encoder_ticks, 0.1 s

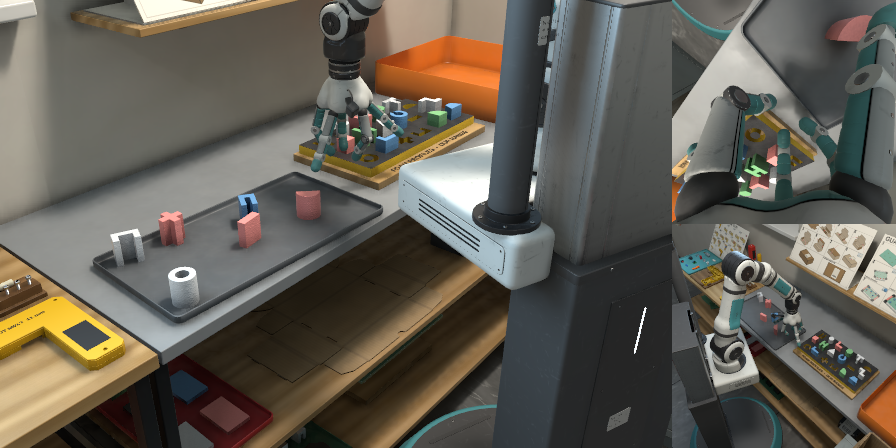R joints -23 12 127 -1 41 9, 436 159 879, 1 -1 -100, 97 26 1, 40, tips 0 -28 146, 109 -35 132, 17 23 146, -17 23 146, -113 -37 129. Torso joints 604. Base. Camera -677 764 1410, 78 -41 -48, -47 -88 -2
1784,2180,3495,2038,2512,2149,40,0,-28,146,109,-35,132,17,23,146,-17,23,146,-113,-37,129,604,0,0,2048

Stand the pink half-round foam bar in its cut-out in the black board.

1686,2194,3486,2049,2510,2176,40,0,-28,146,111,-36,131,17,23,146,-17,23,146,-112,-37,129,604,0,0,2048
